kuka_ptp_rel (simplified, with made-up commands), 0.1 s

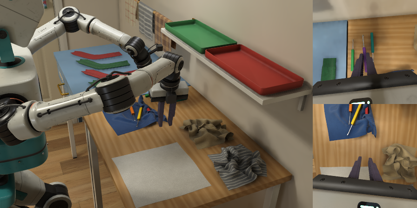R joints 114 29 -115 74 -59 78 -41, 553 -151 852, 1 17 -98, 98 -17 -2, 25. L joints 113 17 -121 76 -88 60 65, 653 118 830, 46 5 -89, 10 -100 0, 11. Torso joints 199. Base. Camera 96 -1138 1554, 34 80 -50, 92 -39 0

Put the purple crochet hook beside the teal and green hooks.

L: PTP_REL {A1 -1.43, A2 0.08, A3 1.00, A4 -3.14, A5 1.56, A6 -0.12, A7 -5.54}
L: GRIP(7.6)
